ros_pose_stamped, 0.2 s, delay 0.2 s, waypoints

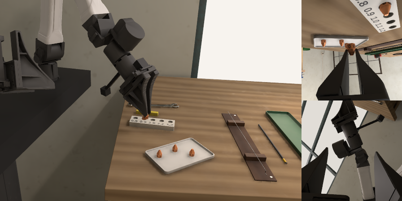R 247 -92 188, 53 82 -20, -82 45 -34, 75. L 434 109 66, 69 -31 -66, 42 91 2, 12. Camera 538 -591 403, -12 91 -39, 99 15 6
right_pose: {position: {x: 0.2466, y: -0.0919, z: 0.1881}, orientation: {x: -0.486, y: 0.604, z: 0.197, w: 0.600}}
right_gripper: {position: 0.0750}
left_pose: {position: {x: 0.4336, y: 0.1092, z: 0.0663}, orientation: {x: 0.200, y: 0.888, z: -0.081, w: 0.406}}
left_gripper: {position: 0.0122}

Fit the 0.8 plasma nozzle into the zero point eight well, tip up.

right_pose: {position: {x: 0.2465, y: -0.0918, z: 0.1882}, orientation: {x: -0.486, y: 0.604, z: 0.197, w: 0.600}}
left_pose: {position: {x: 0.3947, y: 0.1639, z: 0.0463}, orientation: {x: 0.180, y: 0.893, z: -0.071, w: 0.407}}
left_gripper: {position: 0.0115}
